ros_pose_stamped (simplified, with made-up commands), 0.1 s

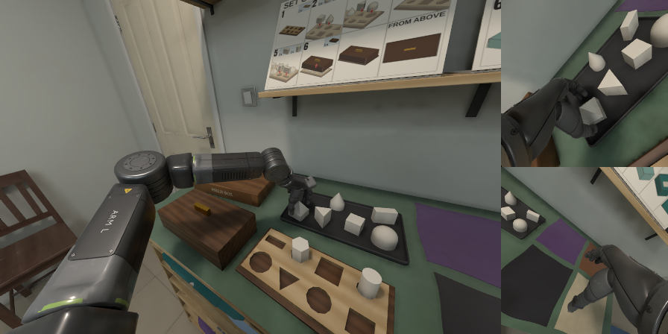R 441 -319 284, 0 0 -100, 100 0 0, 96, tips 15 -12 123, 21 106 124, 4 106 125, -13 107 122, -28 104 102. L 622 204 42, 1 1 -100, -96 26 -1, 65, tips 15 -7 124, 24 -86 125, 6 -87 125, -10 -41 66, -21 -39 59. Base. Head 34 17. Camera 162 52 429, 72 54 -43, 56 -82 -10
right_pose: {position: {x: 0.4406, y: -0.3194, z: 0.2838}, orientation: {x: -0.707, y: -0.707, z: 0.000, w: 0.001}}
right_gripper: {position: 0.0960}
right_thumb: {thumb_x: 0.0149, thumb_y: -0.0120, thumb_z: 0.1231}
right_index: {index_x: 0.0211, index_y: 0.1056, index_z: 0.1242}
right_middle: {middle_x: 0.0039, middle_y: 0.1063, middle_z: 0.1253}
right_ring: {ring_x: -0.0125, ring_y: 0.1067, ring_z: 0.1216}
right_little: {little_x: -0.0282, little_y: 0.1043, little_z: 0.1022}
left_pose: {position: {x: 0.6221, y: 0.2044, z: 0.0423}, orientation: {x: -0.607, y: 0.795, z: 0.000, w: 0.005}}
left_gripper: {position: 0.0646}
left_thumb: {thumb_x: 0.0145, thumb_y: -0.0070, thumb_z: 0.1243}
left_index: {index_x: 0.0235, index_y: -0.0864, index_z: 0.1253}
left_middle: {middle_x: 0.0064, middle_y: -0.0868, middle_z: 0.1250}
left_ring: {ring_x: -0.0098, ring_y: -0.0406, ring_z: 0.0656}
left_little: {little_x: -0.0210, little_y: -0.0389, little_z: 0.0595}
base: {forward: 0.0000, left: 0.0000, turn_left: 0.000}
head: {pan: 0.602, tilt: 0.300}

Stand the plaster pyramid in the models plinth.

right_pose: {position: {x: 0.4402, y: -0.3194, z: 0.2840}, orientation: {x: -0.707, y: -0.707, z: 0.000, w: 0.001}}
left_pose: {position: {x: 0.6217, y: 0.2042, z: 0.0311}, orientation: {x: -0.606, y: 0.796, z: 0.000, w: 0.005}}
left_gripper: {position: 0.0651}
left_thumb: {thumb_x: 0.0146, thumb_y: -0.0066, thumb_z: 0.1243}
left_index: {index_x: 0.0235, index_y: -0.0866, index_z: 0.1253}
left_middle: {middle_x: 0.0064, middle_y: -0.0869, middle_z: 0.1251}
left_ring: {ring_x: -0.0098, ring_y: -0.0407, ring_z: 0.0656}
left_little: {little_x: -0.0208, little_y: -0.0389, little_z: 0.0595}
base: {forward: 0.0000, left: 0.0001, turn_left: 0.001}
